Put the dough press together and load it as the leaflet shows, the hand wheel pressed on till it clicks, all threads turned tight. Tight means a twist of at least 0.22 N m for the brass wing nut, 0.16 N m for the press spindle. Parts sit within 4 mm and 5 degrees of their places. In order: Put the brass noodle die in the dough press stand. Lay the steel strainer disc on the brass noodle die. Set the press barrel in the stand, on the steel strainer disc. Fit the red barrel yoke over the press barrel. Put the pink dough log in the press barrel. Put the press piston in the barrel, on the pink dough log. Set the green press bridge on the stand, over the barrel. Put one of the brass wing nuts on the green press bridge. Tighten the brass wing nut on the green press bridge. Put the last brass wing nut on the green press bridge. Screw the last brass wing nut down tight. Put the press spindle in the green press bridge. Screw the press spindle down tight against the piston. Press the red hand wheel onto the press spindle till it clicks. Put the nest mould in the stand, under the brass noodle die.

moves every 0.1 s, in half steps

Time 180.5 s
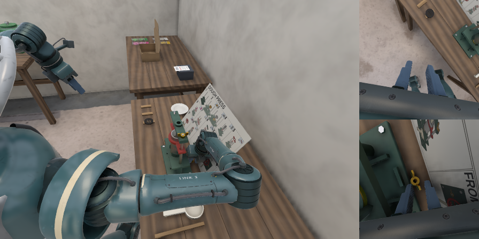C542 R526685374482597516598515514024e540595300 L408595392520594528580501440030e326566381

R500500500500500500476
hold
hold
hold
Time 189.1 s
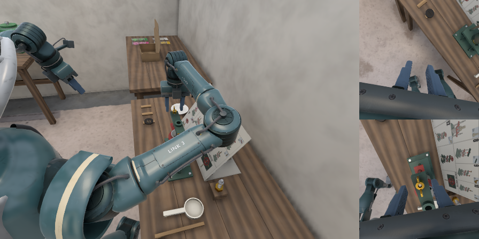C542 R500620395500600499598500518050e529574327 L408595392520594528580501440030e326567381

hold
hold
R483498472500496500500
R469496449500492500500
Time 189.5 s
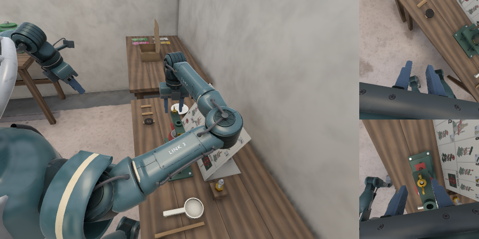C542 R499620393500600499598500519050e529575326 L408595393520594528580500440030e326567381

R454496458500490500500
R448500489499490502500e492490511
R452502524499490502500e478484533
R468500546499490502500e471490546
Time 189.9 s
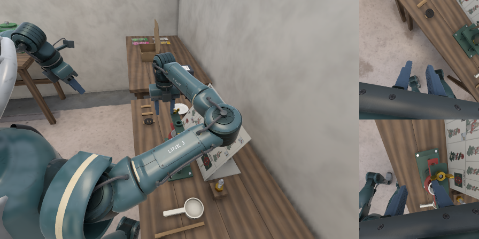C542 R490620391500600498597500526050e528573327 L408595392520594528580501440030e326567381

R497500553500490500500
R525500546502488501500
R546502515502488501500
R552502484500490500500
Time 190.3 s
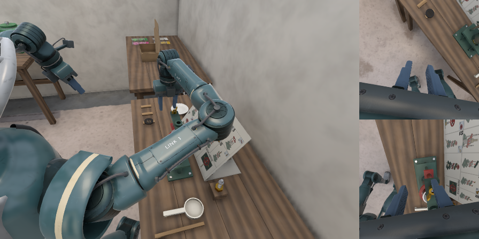C542 R493620398499600498594501533049e526573331 L408595392520594528580500440030e326567381

R541502456501490498500
R520500440501490498500
R487498445500490500500
R463500467498490499500
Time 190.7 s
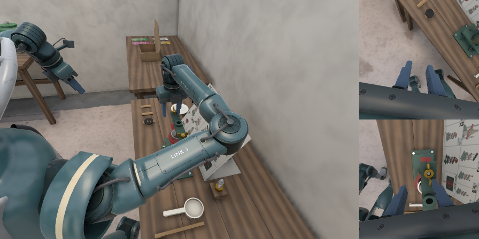C542 R497620388499600499592501540050e531575322 L408595392520594528580501440030e326567381

R450500503498490499500
R453500529499488502500
R475500549499488502500e473488542
R502502554500488503500
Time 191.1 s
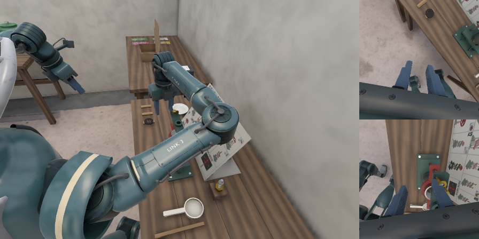C542 R490620392500600498588501547050e527574329 L408595392520594528580501440030e326567381

R534502535502490501500
R551502506500490500500
R552500474501490498500
R539500452501490498500
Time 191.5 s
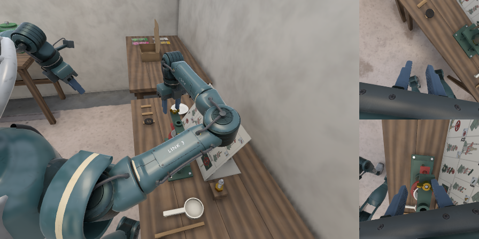C542 R498620393499600499584501554050e528575328 L408596393520594528580500440030e326567381

R512500441500490500500
R480500450500490500500
R456500482498490499500
R447500510498490499500
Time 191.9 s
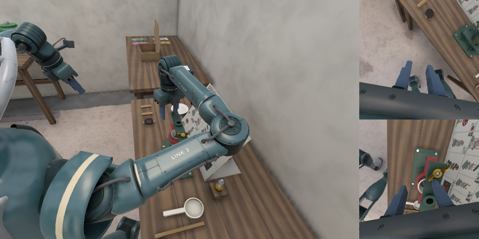C542 R494620386500600499580501560050e532576322 L408595392520594528580501440030e326567381

R460500537499490502500
R481502551500488503500
R516502545500488500500e485494524
R542502524500490500500
